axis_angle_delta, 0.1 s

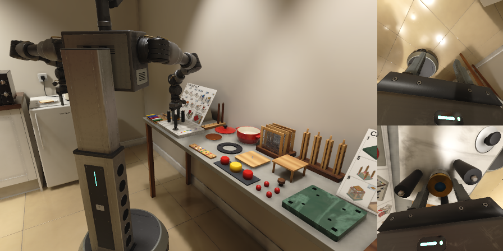R 561 -184 70, 0 0 -100, -97 24 0, 57. L 342 560 192, 0 0 -100, 96 -28 0, 68. Base. Camera -1002 -681 587, 91 23 -33, 25 -97 0

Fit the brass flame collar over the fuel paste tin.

right position: 0.0 0.1 -0.1; gripper: 4.7
left position: 0.0 0.0 0.0
base: 0.0 0.0 0.0
